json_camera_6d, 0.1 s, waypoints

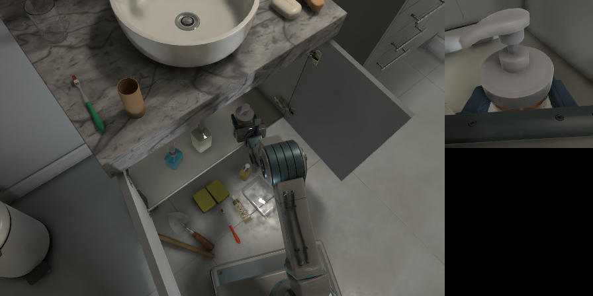R 79 -126 1296, -25 -68 69, 97 -20 15, 65. Camera 1496, 5 -43 -90
{"arm": {"position": [0.079, -0.126, 1.296], "rotation": [-0.038, -0.704, -0.710, 0.967, -0.204, 0.151], "gripper": 0.065}}

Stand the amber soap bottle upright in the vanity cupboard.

{"arm": {"position": [0.027, -0.161, 1.316], "rotation": [-0.085, -0.688, -0.721, 0.922, -0.328, 0.204], "gripper": 0.058}}
